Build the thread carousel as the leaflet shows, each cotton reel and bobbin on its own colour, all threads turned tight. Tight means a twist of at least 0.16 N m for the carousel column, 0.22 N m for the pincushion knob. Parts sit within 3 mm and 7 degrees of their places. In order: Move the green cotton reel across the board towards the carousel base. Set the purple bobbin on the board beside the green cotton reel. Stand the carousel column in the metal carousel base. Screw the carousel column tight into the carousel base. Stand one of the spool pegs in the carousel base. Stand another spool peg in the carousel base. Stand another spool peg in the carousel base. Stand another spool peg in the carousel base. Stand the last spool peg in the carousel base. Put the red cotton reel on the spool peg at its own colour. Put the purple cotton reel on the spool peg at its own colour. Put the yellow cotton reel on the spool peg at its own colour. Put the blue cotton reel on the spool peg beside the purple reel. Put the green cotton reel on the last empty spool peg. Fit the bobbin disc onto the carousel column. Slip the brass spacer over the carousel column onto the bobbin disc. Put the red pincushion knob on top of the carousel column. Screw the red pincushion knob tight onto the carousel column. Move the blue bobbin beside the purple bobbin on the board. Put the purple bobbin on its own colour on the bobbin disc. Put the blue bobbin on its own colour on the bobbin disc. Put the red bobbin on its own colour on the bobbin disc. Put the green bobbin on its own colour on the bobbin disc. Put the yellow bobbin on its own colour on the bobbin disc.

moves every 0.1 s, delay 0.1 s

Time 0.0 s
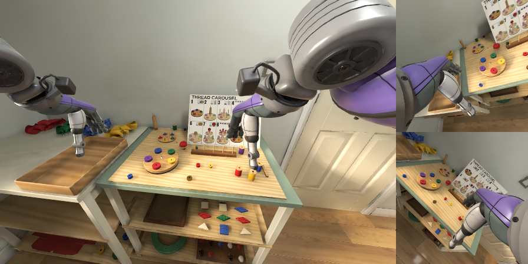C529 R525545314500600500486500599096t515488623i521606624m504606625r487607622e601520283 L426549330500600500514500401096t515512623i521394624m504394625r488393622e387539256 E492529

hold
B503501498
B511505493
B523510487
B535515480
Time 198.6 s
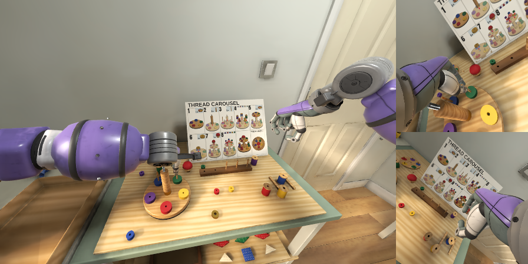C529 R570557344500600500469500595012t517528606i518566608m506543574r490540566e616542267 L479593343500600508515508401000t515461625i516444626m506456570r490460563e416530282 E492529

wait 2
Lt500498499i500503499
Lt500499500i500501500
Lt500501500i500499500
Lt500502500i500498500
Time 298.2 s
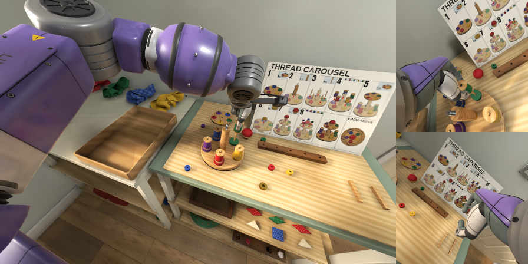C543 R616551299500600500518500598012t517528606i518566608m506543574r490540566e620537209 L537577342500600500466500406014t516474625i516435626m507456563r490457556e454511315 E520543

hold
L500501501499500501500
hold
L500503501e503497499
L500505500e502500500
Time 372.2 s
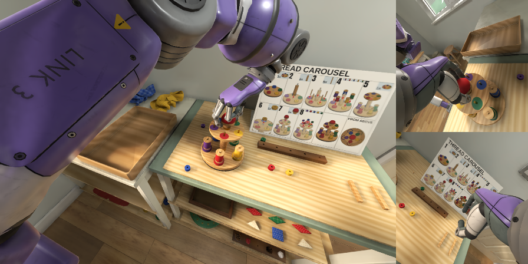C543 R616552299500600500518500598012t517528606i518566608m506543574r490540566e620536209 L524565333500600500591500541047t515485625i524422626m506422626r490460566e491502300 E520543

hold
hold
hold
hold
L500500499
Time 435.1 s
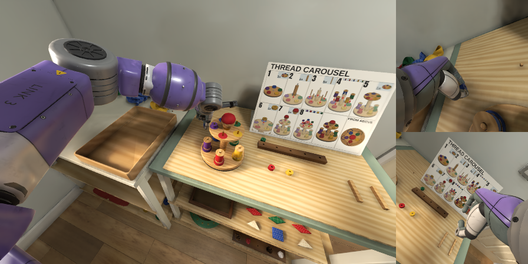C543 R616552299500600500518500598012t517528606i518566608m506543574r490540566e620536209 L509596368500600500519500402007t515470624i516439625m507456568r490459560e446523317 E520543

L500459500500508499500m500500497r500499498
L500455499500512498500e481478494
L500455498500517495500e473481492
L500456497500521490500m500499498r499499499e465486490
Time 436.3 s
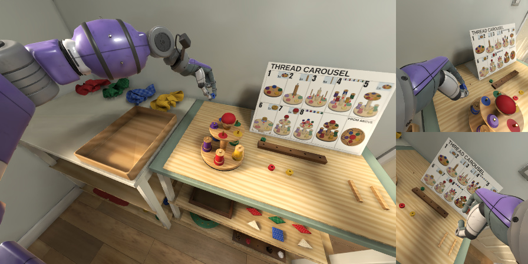C543 R616551299500600500518500598012t517528606i518566608m506543574r490540566e620536209 L514556358549578461438500422008t515470624i516439625m507455564r489458557e419526310 E520543

L510503486480518478500
L510507485478517480500
L511510485478515481500
L510511487478512483500e527539503
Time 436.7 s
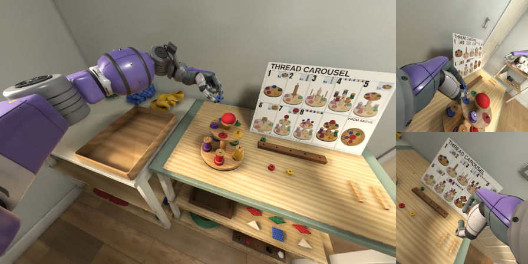C543 R616551299500600500518500598012t517528606i518566608m506543574r490540566e620536209 L518557351554546430421500439007t515470624i516439625m507455564r489458557e427540313 E520543

L508513488479509485500e526542499
L507515488479506486500e522542495
L506515491481503488500e517536493
L504516493484502490500e514531492
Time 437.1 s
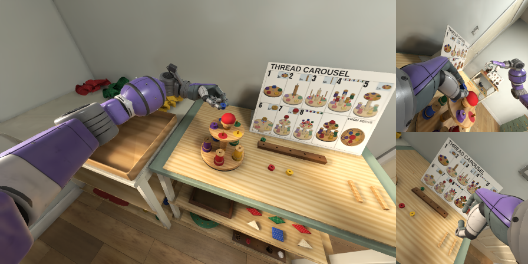C543 R616552299500600500518500598012t517528606i518566608m506543574r490540566e620536209 L521561346553517417415501447007t515470624i516439625m507455564r489458557e434553312 E520543

L503514495489501493500e511524493
L501512498493500496500e508516494
L501509499
L500505500
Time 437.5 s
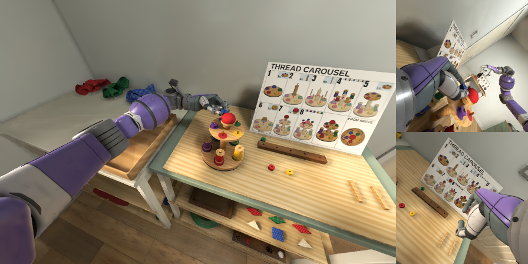C543 R616552299500600500518500598012t517528606i518566608m506543574r490540566e620536209 L522566345553499415415500447007t515470624i516439625m507455564r489458557e439564309 E520543

hold
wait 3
L500501501500500501500
L500503501e504504499
L500504501e505506498
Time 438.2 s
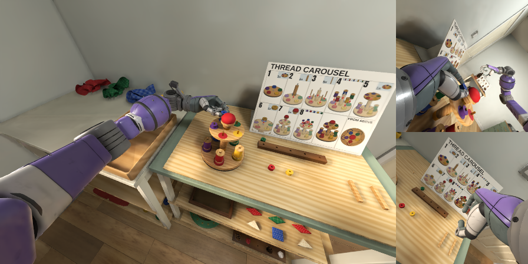C543 R616552299500600500518500598012t517528606i518566608m506543574r490540566e620536209 L522566345553500415415499447007t515470624i516439625m507455564r489458557e440565309 E520543

hold
L500501500
hold
hold
L500500500500500501500
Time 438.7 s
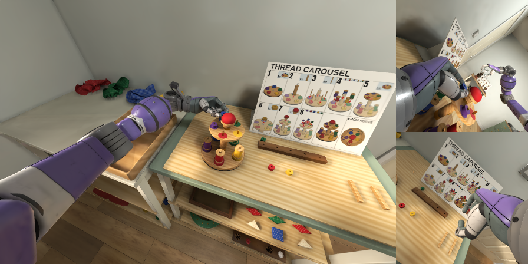C543 R616551299500600500518500598012t517528606i518566608m506543574r490540566e620536209 L522567345553500415415499447007t515470624i516439625m507455564r489458557e441566308 E520543

L500501500
L500502500
L501504500
L501506500
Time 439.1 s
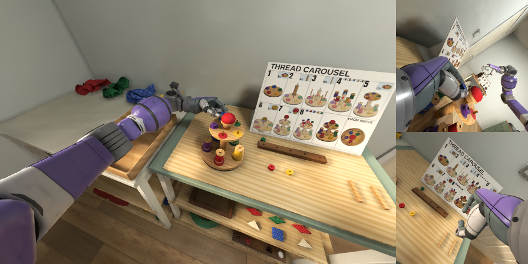C543 R616551299500600500518500598012t517528606i518566608m506543574r490540566e620536209 L522568345553500415415499447007t515470624i516439625m507455564r489458557e441566308 E520543

L500507500i501506499
L500507500
L500505500
hold
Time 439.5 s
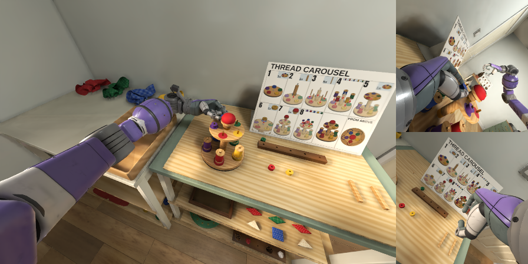C543 R616551299500600500518500598012t517528606i518566608m506543574r490540566e620536209 L522571345553500415415499447007t515470624i516439626m507455564r489458557e442567308 E520543

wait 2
Lt500496499i500503499
Lt500501500i500501500
Li500499500
Lt500502500i500498500
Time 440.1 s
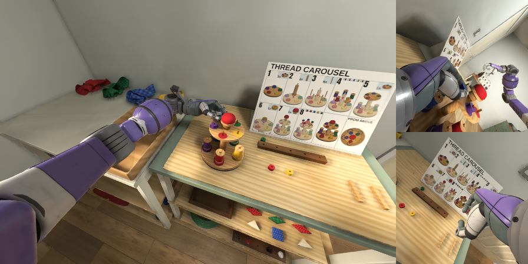C543 R616551299500600500518500598012t517528606i518566608m506543574r490540566e620536209 L522571345553500415415499447009t515471624i516438626m507455564r489458557e442567308 E520543

Lt500502500i500498500
Lt500503500i500497500
Lt500505500i499493500m500500502r500501503
Lt500503500m500500504r500501505
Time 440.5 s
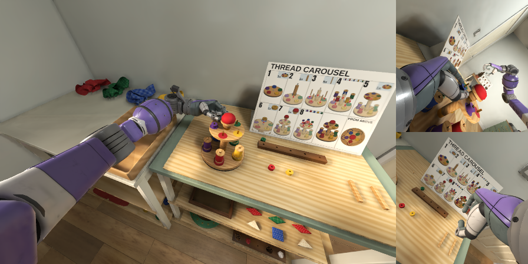C543 R616551299500600500518500598012t517528606i518566608m506543574r490540566e620536209 L522571345553500415415499447012t515473624i516436626m507455564r489458557e442567308 E520543

Li500497500m500501504r501502506
Lm500503505r501501505
L499500501m500502504
L498500503i500500499m500501503r500500502
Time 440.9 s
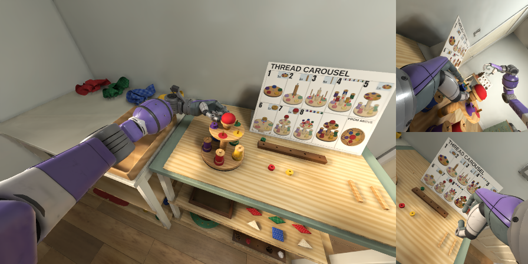C543 R616551299500600500518500598012t517528606i518566608m506543574r490540566e620536209 L522571345553500415415499447017t515476624i515430626m507458570r490460564e442567308 E520543

L496498507m499500502
L493495511m499499502
L491490514502500501500e510490506
L491485515505500503500m500499501
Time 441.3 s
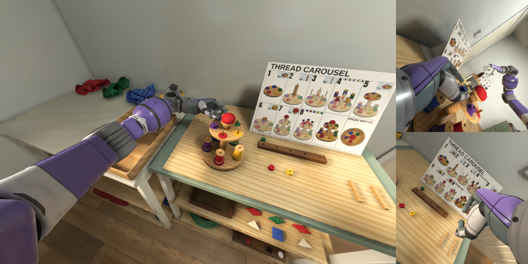C543 R616551299500600500518500598012t517528606i518566608m506543574r490540566e620536209 L519570348553500415415499447017t515476624i515430625m506458573r490460566e445564310 E520543

L487479512510500506500m500499501
L478473507517500511500m500499501
L469470503523500515500
L462470502528499517500
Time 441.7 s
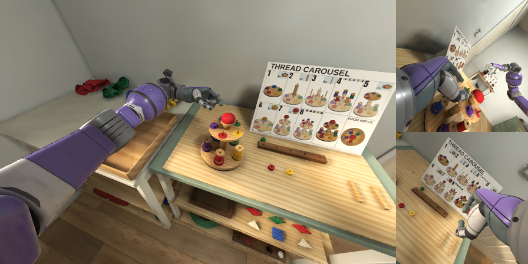C543 R616551299500600500518500598012t517528606i518566608m506543574r490540566e620536209 L512561353551522417415499447018t515476624i515430625m506457574r490460566e437555312 E520543

L455472503531498519500
L451478502531498520500
L449483501531498521500e456471487
L448488501531498522500e457474482
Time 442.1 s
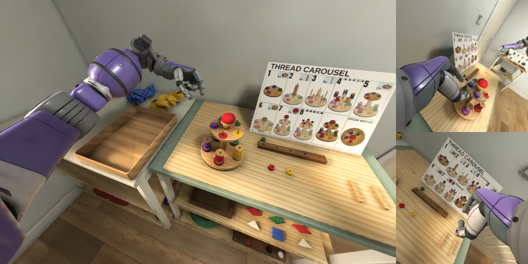C543 R616551299500600500518500598012t517528606i518566608m506543574r490540566e620536209 L492552355540568439417500444018t515476624i515430625m506457574r490460566e418542309 E520543

L447492501531497521500e458479478
L447496501530496521500e460484475
L451500501525496519500e465489474
L456502501520496516500
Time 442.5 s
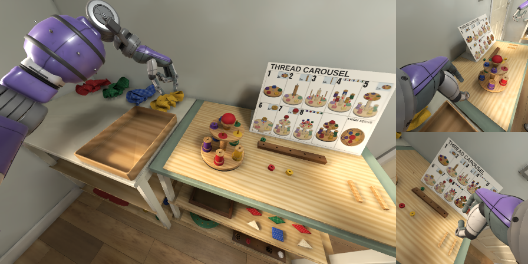C543 R616552299500600500518500598012t517528606i518566608m506543574r490540566e620536209 L469551357516596478420500440018t515476624i515430625m506457574r490460566e401535298 E520543

L465502501515497512500
L475503501510498508500
L485502501506499505500
L494501501
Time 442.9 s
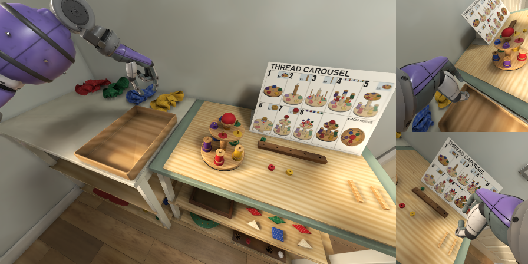C543 R616551299500600500518500598012t517528606i518566608m506543574r490540566e620536209 L456552358502600498423500436018t515476624i515430625m506457574r490460566e394534292 E520543

hold
hold
hold
Rt500499501i499501502
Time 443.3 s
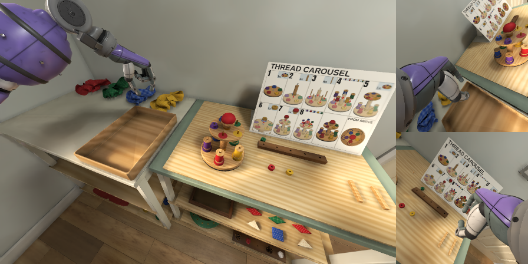C543 R616551299500600500518500598012t517527606i518566608m506543574r490540566e620536209 L454552358501600500423500436018t515476624i515430625m506457574r490460566e393534291 E520543

Rt501493509i498509511
Rt502479517i497523517
Rt501471515i499531512
Rt498470507i500524504
Ri501515499
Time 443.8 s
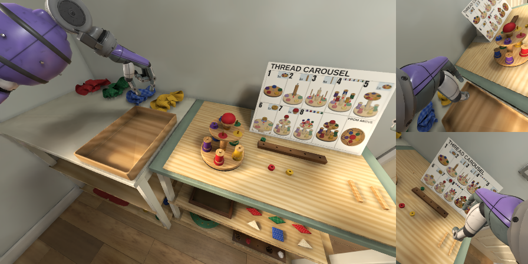C543 R616551299500600500518500598053t518502624i515596625m506543574r490540566e620536209 L454552358501600500423500436018t515476624i515430625m506457574r490460566e393534291 E520543

Rt497491499
hold
Rt499499500
hold
R499501500t500505501i499495501
R496503501t500511501i499489501
